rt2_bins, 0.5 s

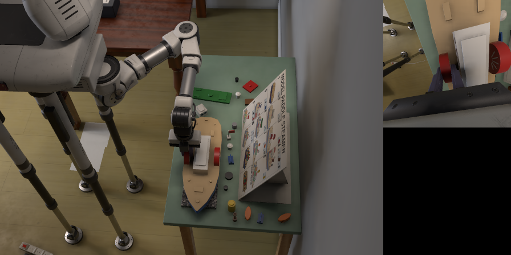R 523 -113 88, 1 0 -100, 100 0 1, 19. Base. Camera 736 -1012 1528, -12 57 -81, 99 10 -7

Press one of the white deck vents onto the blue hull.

0 128 128 134 128 128 128 175 128 128 128
